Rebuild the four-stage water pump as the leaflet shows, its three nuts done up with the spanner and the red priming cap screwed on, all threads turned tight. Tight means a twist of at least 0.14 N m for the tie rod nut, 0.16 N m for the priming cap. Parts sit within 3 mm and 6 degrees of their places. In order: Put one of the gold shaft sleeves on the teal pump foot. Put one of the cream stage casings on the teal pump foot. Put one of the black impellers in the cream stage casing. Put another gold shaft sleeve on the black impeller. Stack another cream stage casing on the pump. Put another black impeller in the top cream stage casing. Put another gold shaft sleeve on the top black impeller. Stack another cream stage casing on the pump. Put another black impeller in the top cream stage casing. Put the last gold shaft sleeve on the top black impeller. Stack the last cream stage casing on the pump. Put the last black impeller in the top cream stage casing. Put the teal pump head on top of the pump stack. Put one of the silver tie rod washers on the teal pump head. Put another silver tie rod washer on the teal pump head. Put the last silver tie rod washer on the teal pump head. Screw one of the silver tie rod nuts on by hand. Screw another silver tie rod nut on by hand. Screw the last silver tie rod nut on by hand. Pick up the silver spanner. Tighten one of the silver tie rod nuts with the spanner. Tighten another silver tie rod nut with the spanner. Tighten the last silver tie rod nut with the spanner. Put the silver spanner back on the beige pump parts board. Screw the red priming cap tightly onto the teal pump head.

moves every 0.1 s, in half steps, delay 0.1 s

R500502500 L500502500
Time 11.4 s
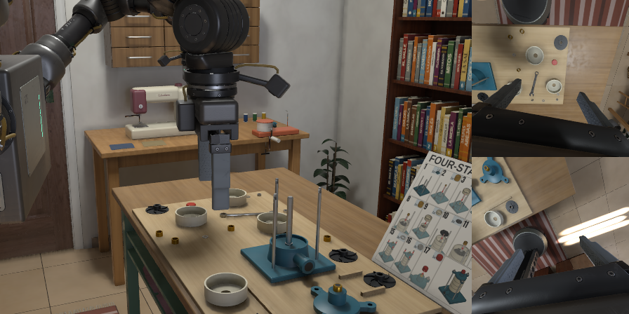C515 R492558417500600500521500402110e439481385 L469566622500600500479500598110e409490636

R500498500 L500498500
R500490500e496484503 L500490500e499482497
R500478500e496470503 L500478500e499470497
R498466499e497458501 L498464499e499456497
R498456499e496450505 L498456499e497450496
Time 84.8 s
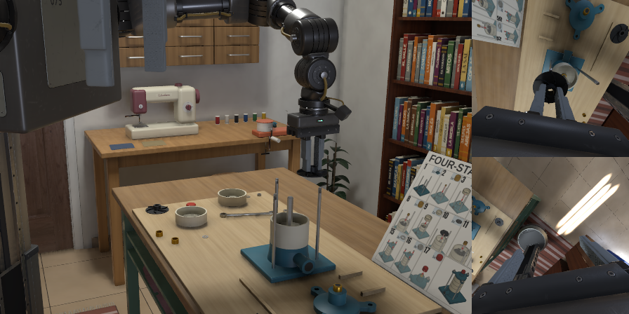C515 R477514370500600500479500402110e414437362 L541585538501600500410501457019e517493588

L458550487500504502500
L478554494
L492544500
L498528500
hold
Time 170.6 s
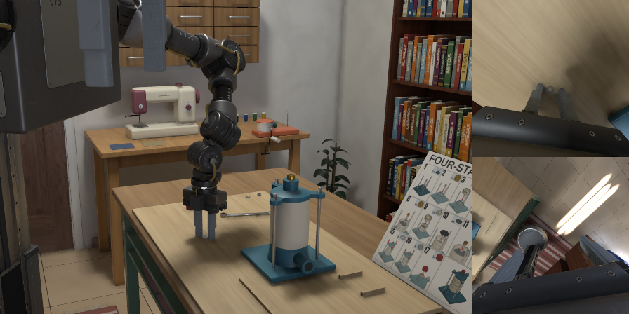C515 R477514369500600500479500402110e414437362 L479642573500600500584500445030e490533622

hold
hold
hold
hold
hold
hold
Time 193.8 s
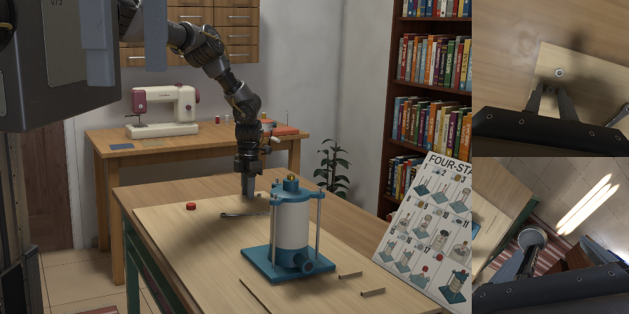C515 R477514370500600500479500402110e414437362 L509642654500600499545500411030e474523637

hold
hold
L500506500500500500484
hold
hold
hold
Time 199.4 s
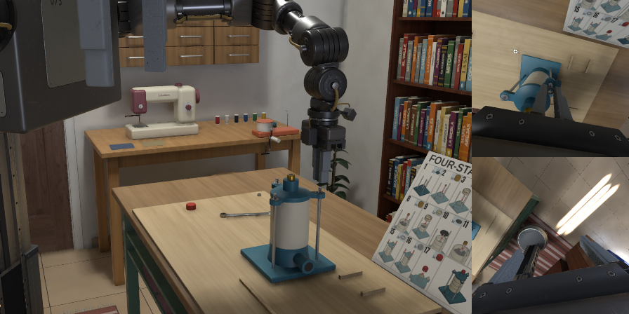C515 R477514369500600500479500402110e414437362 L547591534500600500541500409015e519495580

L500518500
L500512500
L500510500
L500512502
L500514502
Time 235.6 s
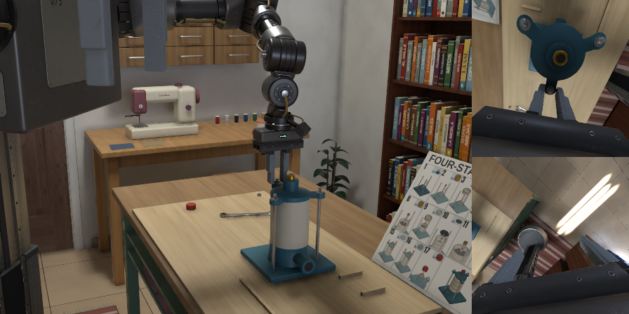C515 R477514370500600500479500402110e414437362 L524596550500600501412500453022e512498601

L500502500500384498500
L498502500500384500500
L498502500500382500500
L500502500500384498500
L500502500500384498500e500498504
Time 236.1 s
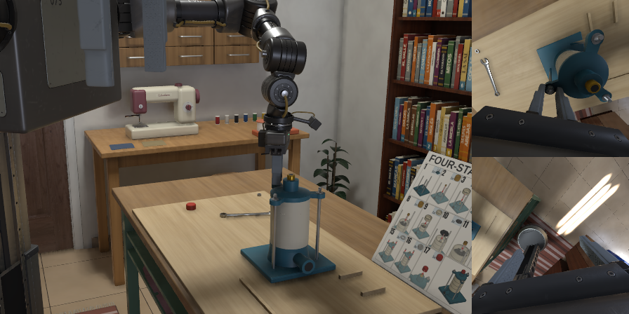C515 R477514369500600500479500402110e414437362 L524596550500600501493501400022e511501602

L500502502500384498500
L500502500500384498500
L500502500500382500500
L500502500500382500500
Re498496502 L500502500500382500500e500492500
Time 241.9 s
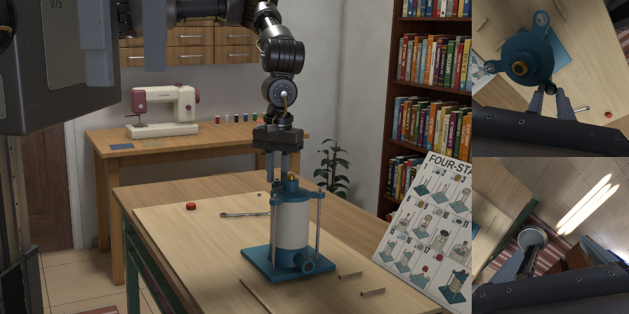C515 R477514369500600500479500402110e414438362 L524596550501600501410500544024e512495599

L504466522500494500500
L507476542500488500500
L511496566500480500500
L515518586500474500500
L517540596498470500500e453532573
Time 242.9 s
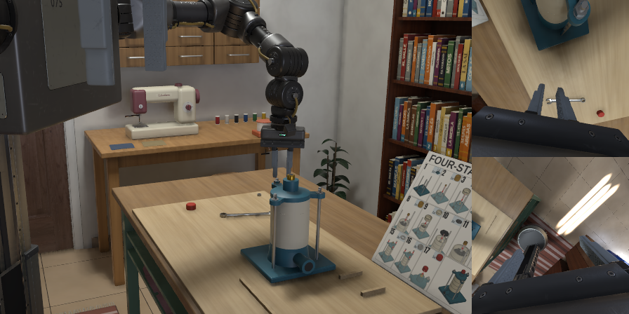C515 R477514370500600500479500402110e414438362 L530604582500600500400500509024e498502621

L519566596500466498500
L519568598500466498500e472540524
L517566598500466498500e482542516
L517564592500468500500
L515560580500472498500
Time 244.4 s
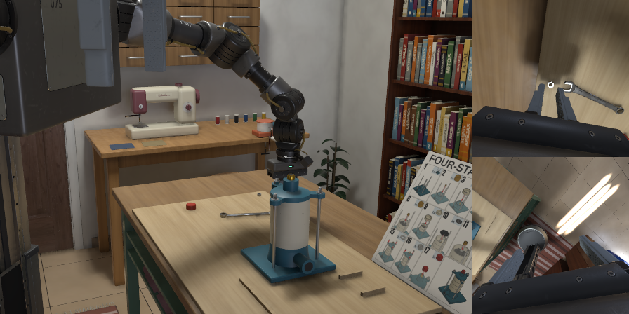C515 R477514370500600500479500402110e414438362 L537634620500600500407500463024e493522623

L498544500
L500532500
L500518500
hold
hold
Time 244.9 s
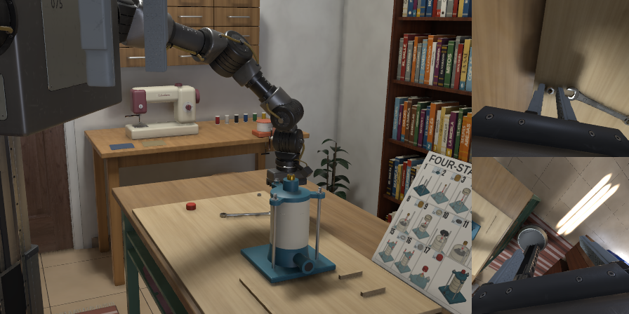C515 R477514370500600500479500402110e414438362 L536642621500600500408499461024e494527620

hold
hold
L502504500500500500487
hold
hold
hold
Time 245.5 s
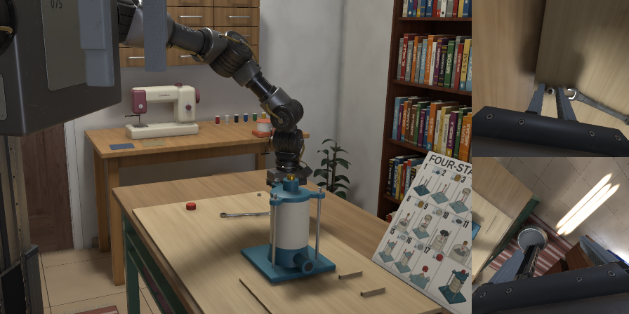C515 R477514370500600500479500402110e414438362 L536642620500600500408500461019e494527620

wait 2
L500502500
hold
L500490498
L500472494500496500500
L498456480500490498500
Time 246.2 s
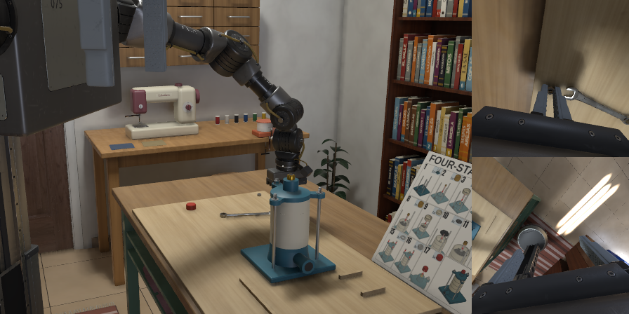C515 R477514370500600500479500402110e414438362 L536640620500600500408500461013e494527620

L493454462500482500500
L489452444500472500500
L489450428500466500500
L489448422500462502500
L489446418500460502500
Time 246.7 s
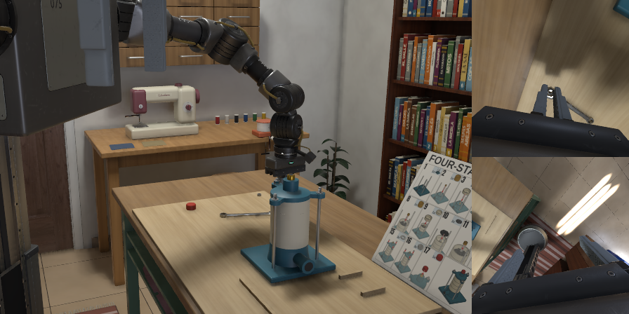C515 R477514370500600500479500402110e414438362 L534628608501600500418501442013e491519626

L487444416500460502500e510470496
L485444416500460500500e514470492
L487444416500460500500
L487444416500458502500
L487446418500458502500
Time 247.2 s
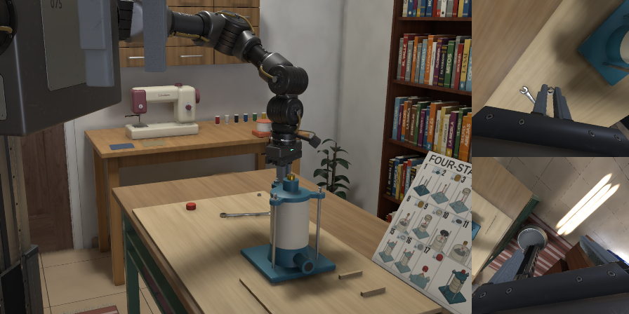C515 R477514370500600500479500402110e414438362 L531613587501600500443501418013e494513624

L487446418500460502500
L489444416500460500500
L487444416500460500500e539464457
Re500494504 L487446418500460502500e541450453
Re496494504 L487444416498460502500e543438445
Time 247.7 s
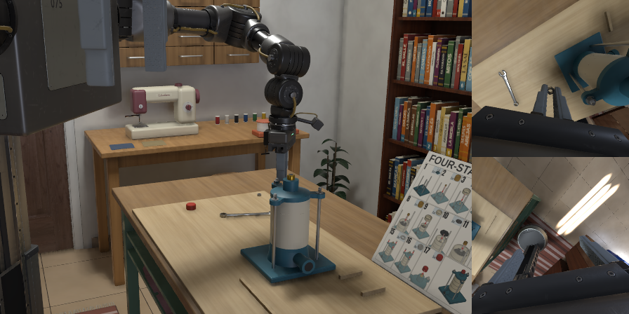C515 R477514370500600500479500402110e414438362 L528598566501600500475501403013e501508616

L487448416500458502500e541436441
L485452412500458500500e539440433
L485462410500458500500e537454429
L485474408500460500500e537458417
L485484406500460502500e535464410
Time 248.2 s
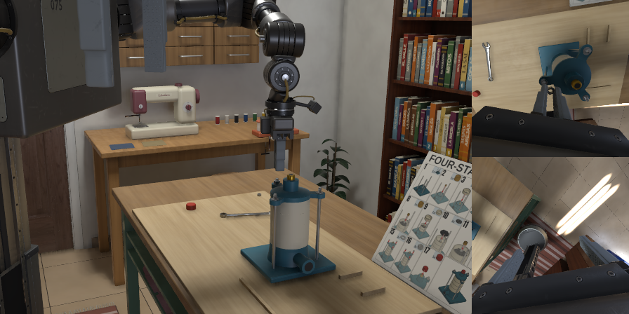C515 R477514370500600500479500402110e414438363 L524586542501600500513500401013e513494596

L485494404500462502500e531472410
L487502414498466500500
L491504430498472500500
L493510454500480500500
L494520476500488500500
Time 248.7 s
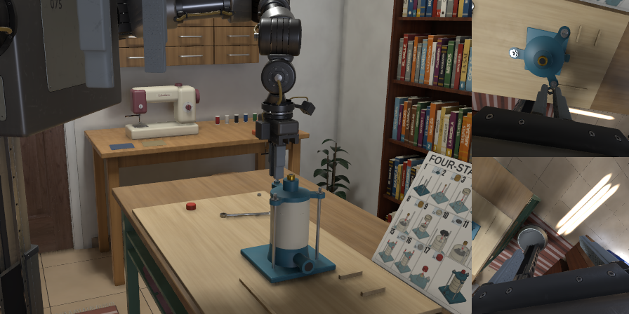C515 R477514369500600500479500402110e414438363 L521585523500600500538500408013e519492580

L498520492
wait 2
L500502500
hold
L500504500
L500516500
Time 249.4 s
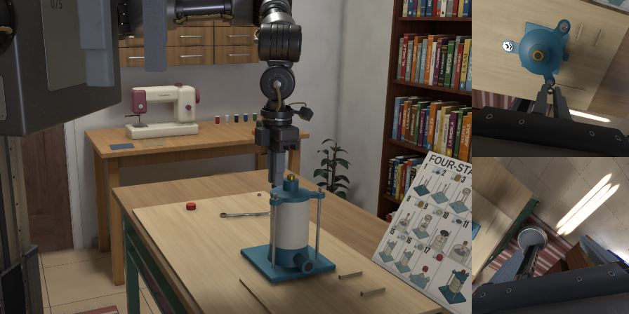C515 R477514369500600500479500402110e414438363 L521588522500600500541500409013e520494576

L500528500500500498500
L500532502
L500526502
L498518500
L498514500
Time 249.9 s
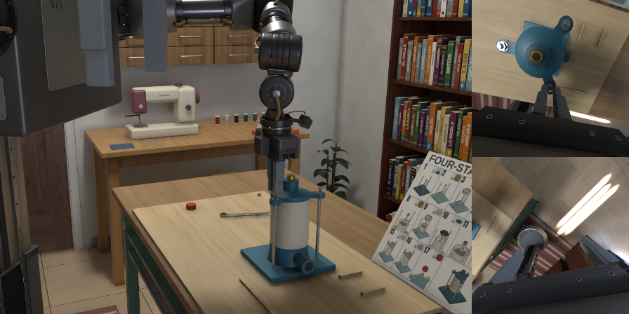C515 R477514369500600500479500402110e414438363 L521593522501600500541500409013e520498576

L500510500
L500508500
L500508500
L500508500
hold
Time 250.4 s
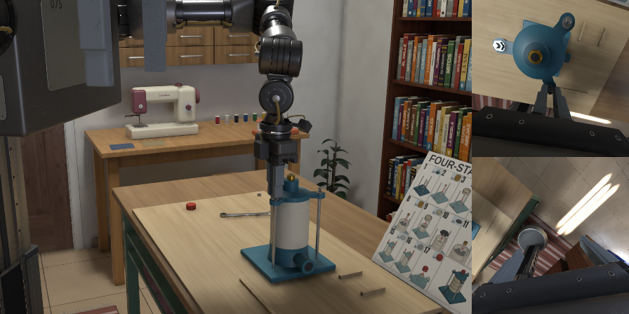C515 R477514369500600500479500402110e414438363 L521595522501600500541500409013e520500576

hold
L500504500502542500500
L500504500502584500500e500482490
L500504500502606500500
L500504500500608500500
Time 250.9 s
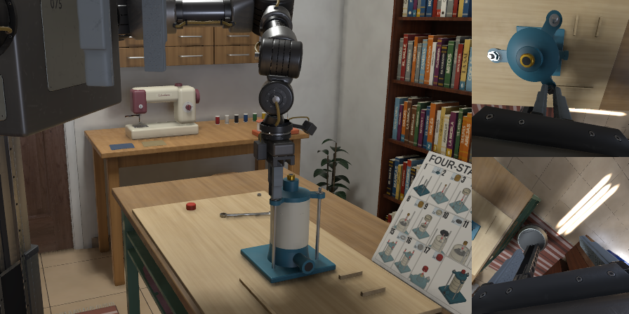C515 R477514370500600500479500402110e414438363 L521595522501600501516500401013e520499575

L500502500500608500500e498478492
L500502500502606500500
L500502500502608500500
L500502500502608500500
L500502500502608502500e500476492
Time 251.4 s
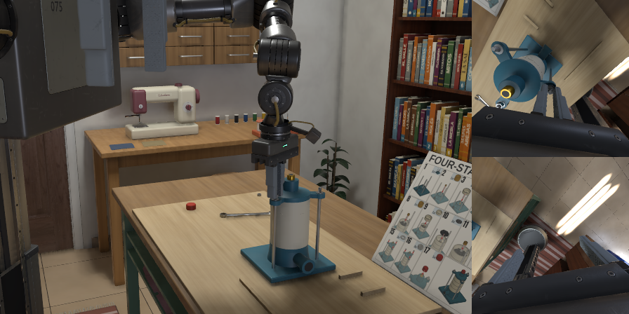C515 R477514370500600500479500402110e414439363 L521595522502600501430502428013e520495573

L500502498502608502500
L500502498502608500500
L500502498500608500500
L500502498500606500500e498476494
L500502498502608502500e500486500
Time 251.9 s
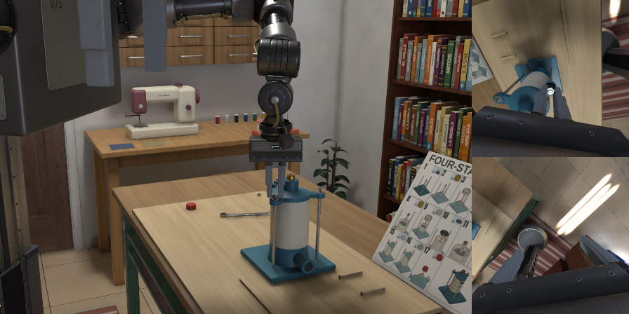C515 R477514370500600500479500402110e414438363 L521595522502600501401502513013e520492571

L500502500502608500500
L500502500502608500500
L500502500502608500500
L500502500502600502500
L500502500500568502500
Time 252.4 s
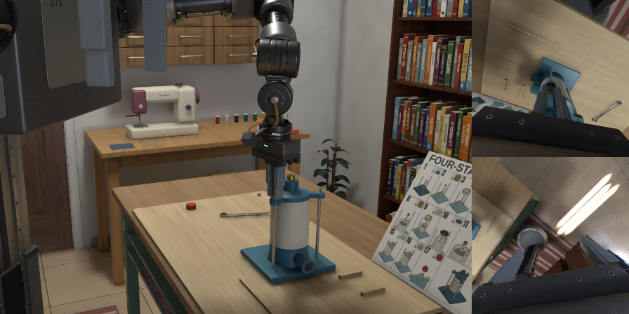C515 R477514370500600500479500402110e414438362 L521595522502600501452500588013e520490570

hold
L500502500500504500500
hold
hold
L500502500500500500509
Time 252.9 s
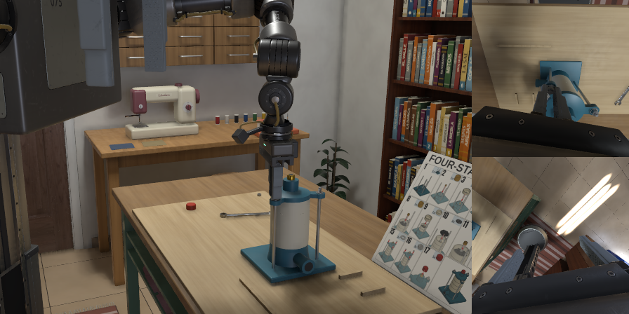C515 R477514370500600500479500402110e414438362 L521595522501600500480500598013e520489570

hold
hold
hold
L500502500500476500500
L500502500500434500500
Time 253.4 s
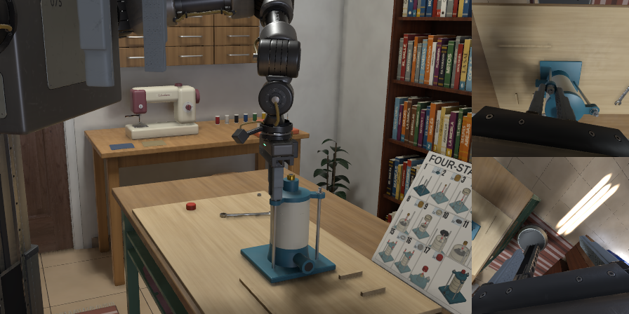C515 R477514369500600500479500402110e414438362 L521595522501600500479500598022e520489570

L500502500498400500500
L500502500498386498500
L498502500498384498500
L498502500498382500500
L500502500498384500500e498504508
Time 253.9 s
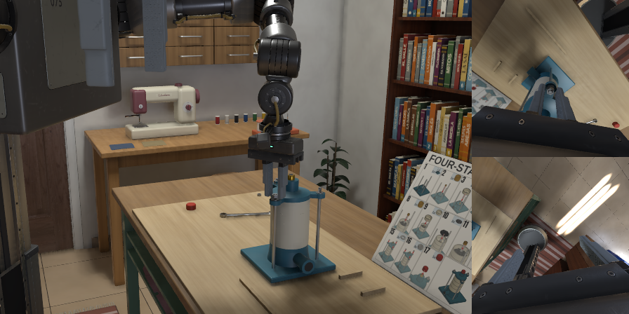C515 R477514370500600500479500402110e414438362 L521595522502600500411501546022e520493572

L500504500500384500500
L500502500500384500500
L500502500498384500500
L500502502498384498500
L500502500498384498500e500502508
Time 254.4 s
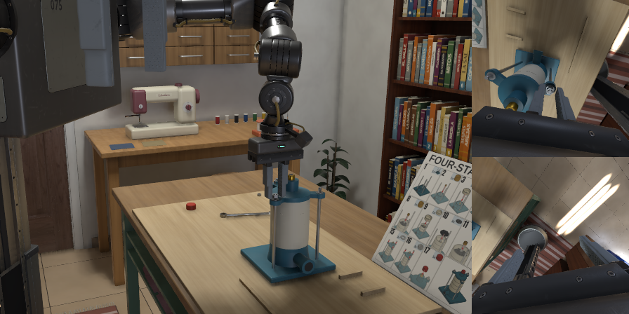C515 R477514369500600500479500402110e414438363 L521595522501600500414501450022e520497574

L500502500498384500500
L500502498498382500500
L500504500500384500500
L500502500500384500500
Re498496504 L500502502498384500500e500504506
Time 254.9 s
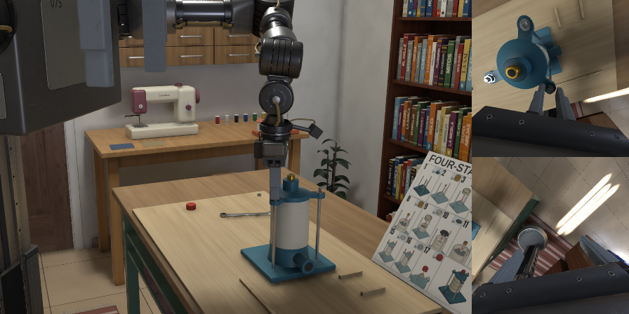C515 R477514369500600500479500402110e414438362 L521595522501600501506501400022e520502576

L500502500498384498500
Re498496504 L500502500498384498500e500484496
L500502500498384500500
L500502500498382500500e500490502
L500504500498384500500
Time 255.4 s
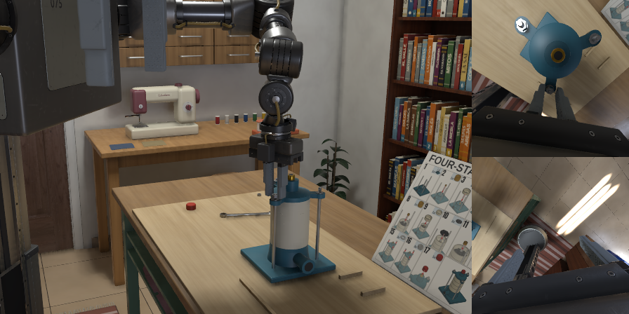C515 R477514369500600500479500402110e414438362 L521595522502600500583499444022e520501576

L500502500500384500500e502488498
Re498498506 L500502502498384500500e500484496
L500500500498384500500
L498502500498384500500
L500504500500408500500
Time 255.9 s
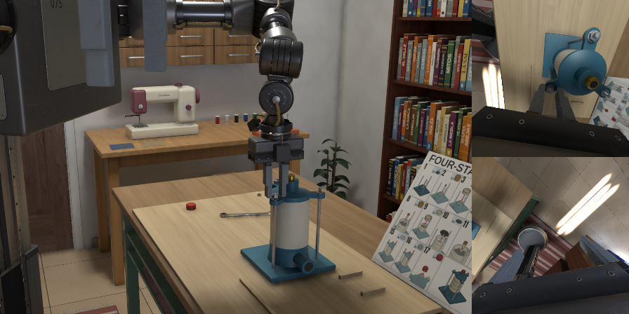C515 R477514369500600500479500402110e414438363 L521595522501600500592499539022e520501576

L500504500500450500500
L500502500
hold
L500502500500500500500
L500502500
hold
L500502500500500500489
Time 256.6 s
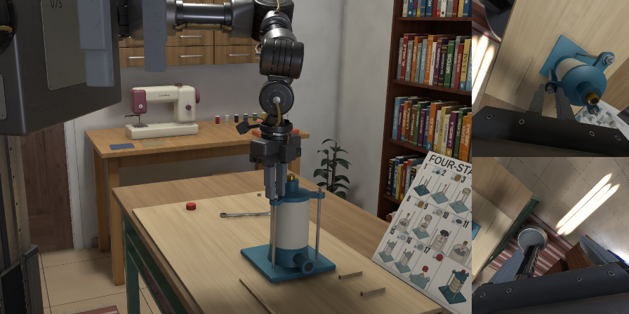C515 R477514369500600500479500402110e414438362 L521595522501600501575499567022e520504576

hold
hold
hold
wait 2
L500502500500508500500e502486500
L500502500500546500500e502480500
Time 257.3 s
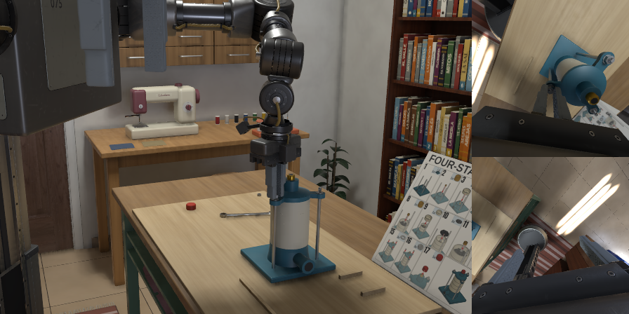C515 R477514370500600500479500402110e414438362 L521595522501600501575499566013e520504576

L500502500500586500500
L500502500502610500500
L500502500502616500500
L500502500502616500500e500478490
L500502500502616500500
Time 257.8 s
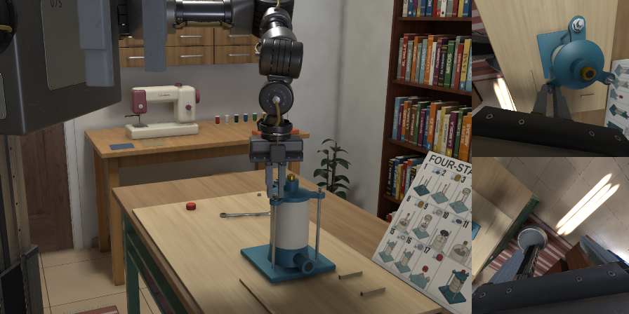C515 R477514369500600500479500402110e414438362 L521595522501600500600499494013e520501576

L500502500502616500500
L500502500502616500500e500476494
L500502500502616500500
L500502500502616500500
L500502500502618500500e500478494
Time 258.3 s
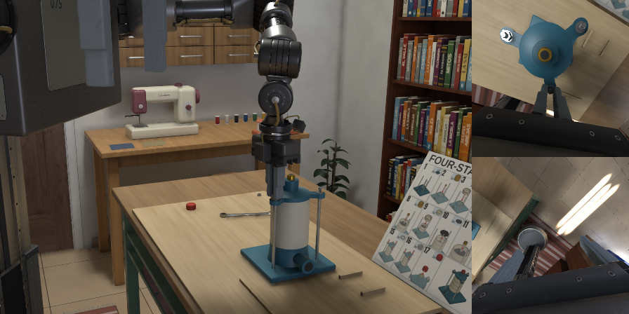C515 R477514370500600500479500402110e414438363 L521596522502600500549500413013e520497574

L500502500502616500500
L500502500502614500500e500476492
L500502500502614502500
L500502500502616502500e498474488
L500502500502616500500
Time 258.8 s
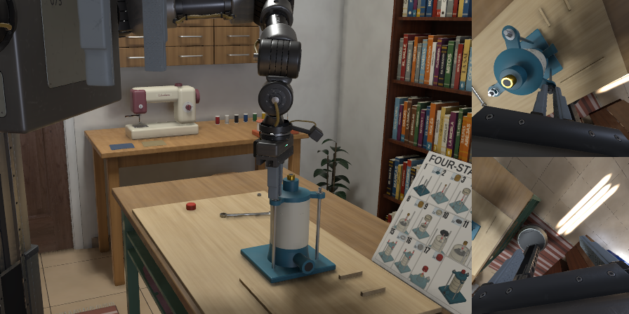C515 R477514370500600500479500402110e414437362 L521596522501600501452501412013e521493572

L500502498500616500500
L500502498502616500500e500496504
L500502498502616500500
L500502498502616500500
L500502498500618502500e498492502
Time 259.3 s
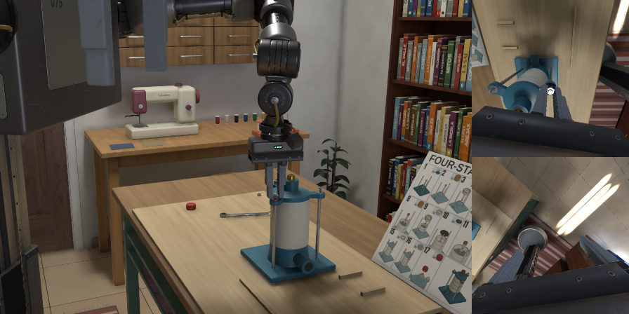C515 R477514370500600500479500402110e414438362 L521596522502600501400502503013e520491570

L500502498502616502500e500498510
L500502498502614502500
L500502498502616500500
L500502498500616500500
L498502498500610502500
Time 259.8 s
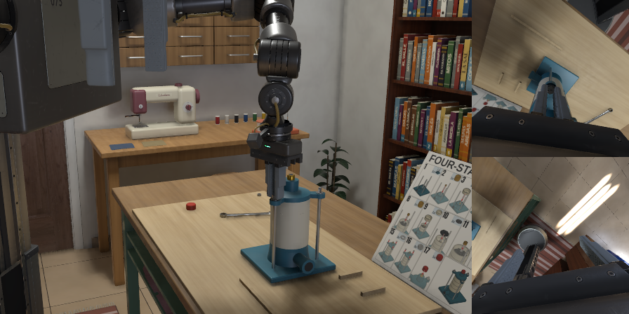C515 R477514370500600500479500402110e414438362 L521596522502600501449500586013e520491570

L498502500500572502500
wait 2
L498502500500500500500
hold
L498502500500500500509
hold
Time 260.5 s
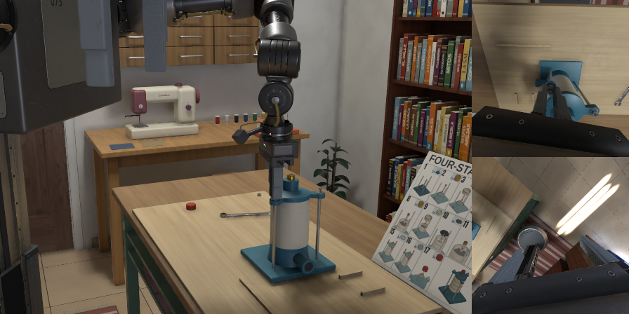C515 R477514370500600500479500402110e414438362 L521596522501600500479500598013e520490570

hold
hold
L500502500500476500500e498488498
L502502500500432500500
L502502500500398500500
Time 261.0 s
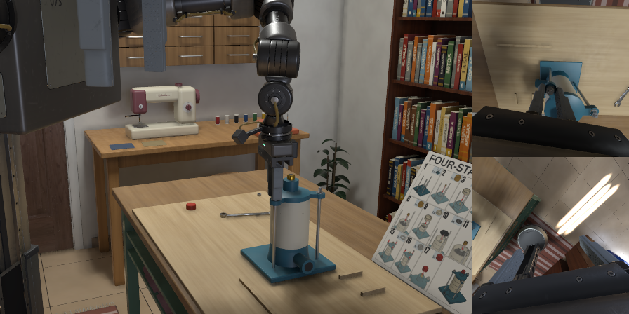C515 R477514370500600500479500402110e414438362 L521596522501600500469500595022e520490569

L500502500498386500500
L500502500498384498500
L500502502498384498500
L500502502498384500500e498504506
L500502500498382500500
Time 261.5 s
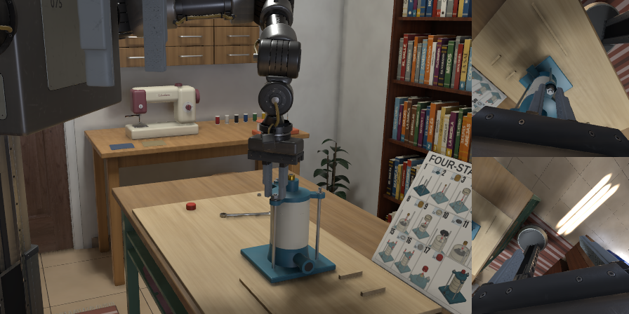C515 R477514370500600500479500402110e414438363 L521596522502600500404501527022e520494572

L500502498498384500500
L500502500498384500500
L500504502500384500500
L500502500500384498500e500506502
L500502500498382498500
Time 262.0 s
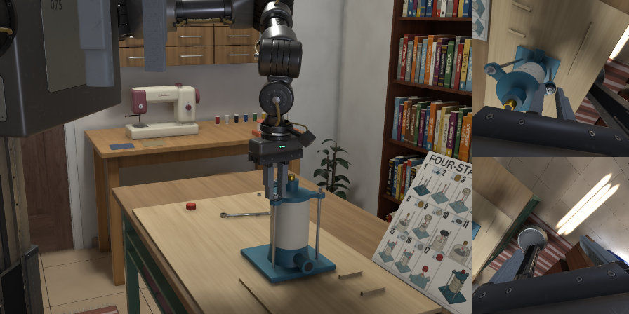C515 R477514369500600500479500402110e414438363 L521596522501600500419501441022e520497574

L500502500498384500500
L500502500498384500500e498506504
L500502500500386500500
L500502500498384500500
L498502500498382500500
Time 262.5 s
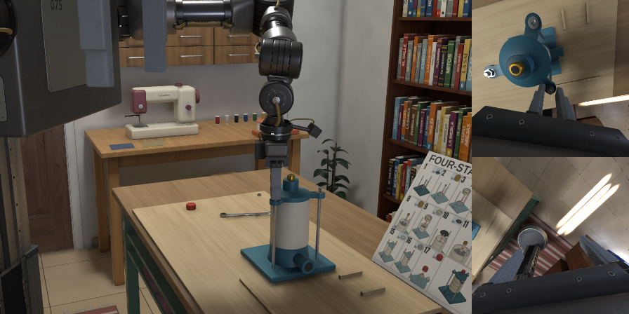C515 R477514370500600500479500402110e414438363 L521596522501600501507500400022e520500575

Re498496502 L500502500498382500500e500504504
L500504500500382500500e502486496
L500502500500384500500e502480496
L500502500500386498500
L498502500498384498500
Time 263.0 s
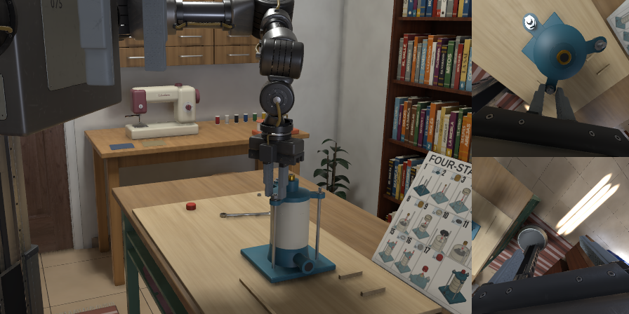C515 R477514370500600500479500402110e414438362 L521595522501600501588499453022e520501576

L500502500498382500500e500494504
Re496494504 L500502502498384500500e500480498
L500502502498386500500
L498502500498408500500
L500502498500450500500
